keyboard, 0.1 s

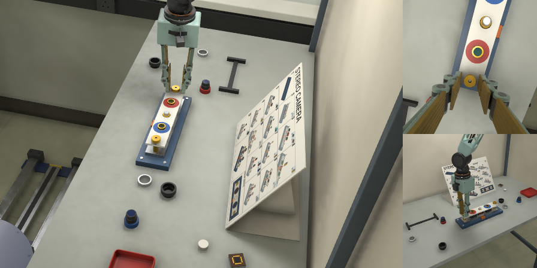R -7 958 1289, 0 100 0, -100 0 6, 36. Base. Camera 1851, 5 67 74, 100 -8 0

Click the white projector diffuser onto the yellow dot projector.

> r7 s1 z6
